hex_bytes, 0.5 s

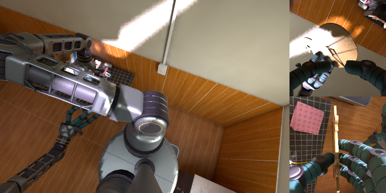R -404 978 463, -18 92 -36, -12 -38 -92, 1, tips 0 -22 231, 37 9 233, 0 8 234, -37 8 234. L -470 1064 336, 32 1 95, -85 44 29, 30, tips 0 31 208, 37 -164 207, 0 -27 210, -37 -164 207. Camera 1362, 0 93 37, 100 0 0

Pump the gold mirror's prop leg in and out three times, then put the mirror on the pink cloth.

7FE8028018008007FFFFF8008008008007EE7FD8008008008008008007F180095180684E7F4E728007C57F58008008008008447FE800800800
